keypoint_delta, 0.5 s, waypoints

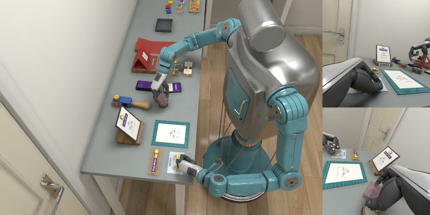R -48 1071 903, 18 96 -23, -79 0 -61, 27, tips 15 17 124, 15 72 125, 6 45 63. L 43 1133 606, -17 54 82, 96 27 2, 0, tips 15 -40 125, 17 -50 125, 6 -45 67. Base. Camera 1157, -4 78 62, 100 5 0

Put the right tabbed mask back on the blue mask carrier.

R500500500488500491512500509t501517497i502484496m500500500 L498503500507502499498500499t501493498i501503499m500500500 B500500500
